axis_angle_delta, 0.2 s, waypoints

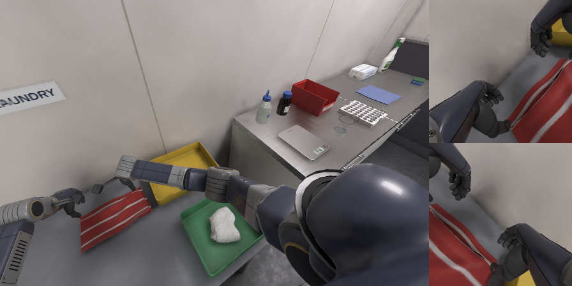R 638 48 60, 0 0 -100, 97 22 0, 44, tips 15 18 124, 21 77 125, 4 76 125, -12 77 122, -28 79 109. L 636 238 60, 0 0 -100, -98 19 0, 43, tips 15 -18 125, 21 -76 125, 4 -76 125, -13 -77 122, -28 -79 110. Base. Head -32 44. Camera 104 -42 707, 60 -38 -70, -53 -85 0

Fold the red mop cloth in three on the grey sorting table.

right gripper: 4.4; thumb: 0.0 0.0 0.0; index: 0.0 0.0 0.0; middle: 0.0 0.0 0.0; ring: 0.0 0.0 0.0; little: 0.0 0.0 0.0
left position: 0.0 -0.1 0.1; gripper: 4.4; thumb: 0.0 0.0 0.0; index: 0.0 -0.1 0.0; middle: 0.0 0.0 0.0; ring: 0.0 -0.1 0.0; little: 0.0 0.0 0.0
